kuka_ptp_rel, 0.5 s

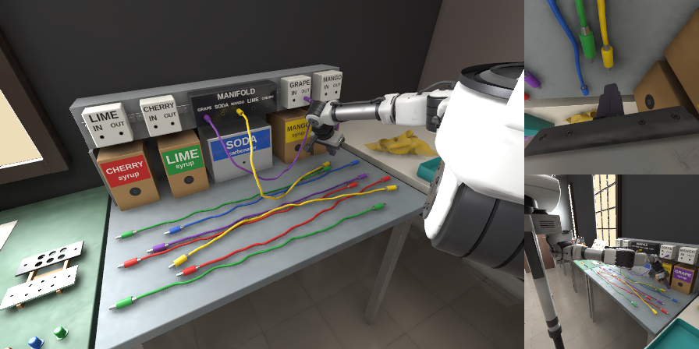R joints 60 88 -104 77 57 -77 96, 835 -338 52, 18 -52 -84, 94 34 -1, 0. Torso joints 652. Base. Camera 184 253 499, 77 -34 -54, -43 -90 -5

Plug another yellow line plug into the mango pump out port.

PTP_REL {A1 -2.62, A2 -2.08, A3 -4.05, A4 -2.78, A5 -5.61, A6 0.94, A7 6.20}
GRIP(26.0)
SET_torso({t1 -0.9})
